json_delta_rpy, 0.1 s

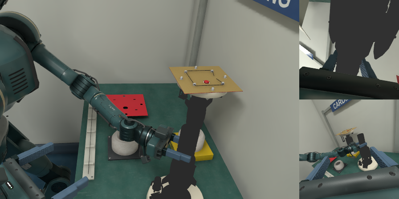R 293 -382 1094, 76 65 -7, 64 -76 -10, 110. L 628 -224 956, 84 -54 -1, 54 84 0, 54. Base. Camera 380 -777 1505, 16 83 -54, 99 -15 7

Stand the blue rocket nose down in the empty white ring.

{"left": {"position": {"x": -0.1, "y": 0.0, "z": 8.6}, "grip": 0.40}}
